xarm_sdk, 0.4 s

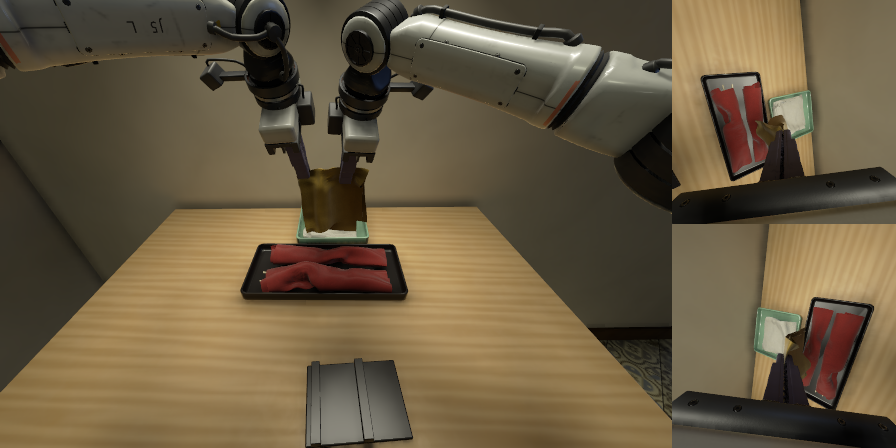R 645 -19 237, 48 10 -87, -87 -3 -49, 3. L 638 66 252, 48 -9 -87, 88 2 48, 2. Base. Head 0 34. Camera 158 0 453, 82 0 -57, 0 -100 0
right.set_servo_cartesian([645.1, -18.5, 237.4, -150.8, 4.2, -85.9])
right.set_gripper_position(20)
left.set_servo_cartesian([638.2, 65.7, 252.0, 151.2, 5.1, 88.5])
left.set_gripper_position(13)
base.move(0.0, 0.0, 0.0)
head.move(0.0, 34.5)

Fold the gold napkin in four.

right.set_servo_cartesian([685.1, -23.9, 235.5, -144.8, 3.8, -86.4])
right.set_gripper_position(37)
left.set_servo_cartesian([679.0, 60.4, 251.0, 145.2, 4.8, 88.0])
left.set_gripper_position(5)
head.move(0.1, 34.6)
